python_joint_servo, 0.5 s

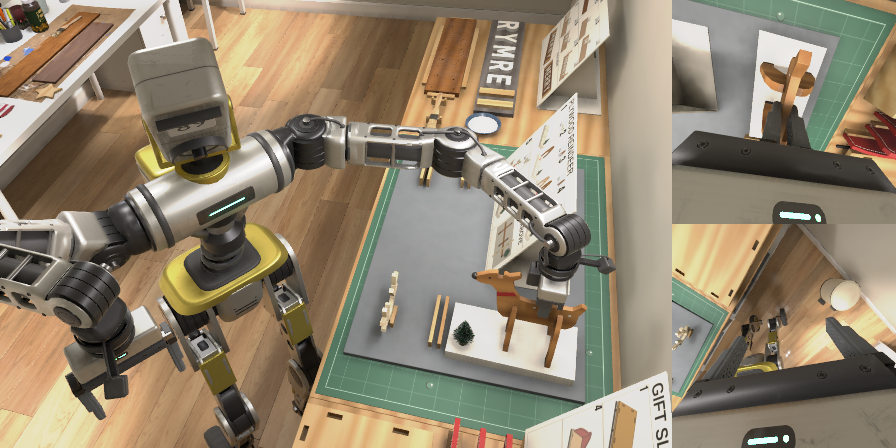R joints -17 134 38 102 -47 92 -145, 374 -277 400, 0 0 -100, 0 -100 0, 110. L joints 85 51 -82 58 -95 91 -136, 541 425 164, 0 0 -100, 60 -80 0, 9. Torso joints 471. Base. Camera 907 -258 1141, -59 37 -72, 58 81 -7
right.servo_j([-0.303, 2.338, 0.657, 1.783, -0.814, 1.610, -2.539])
right.gripper.move(0.110)
left.servo_j([1.480, 0.888, -1.438, 1.016, -1.652, 1.594, -2.380])
left.gripper.move(0.009)
torso.move(0.471)
base.move(0.000, 0.000, 0.000)

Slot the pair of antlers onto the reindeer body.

left.servo_j([1.490, 0.889, -1.436, 1.020, -1.651, 1.605, -2.379])
left.gripper.move(0.036)
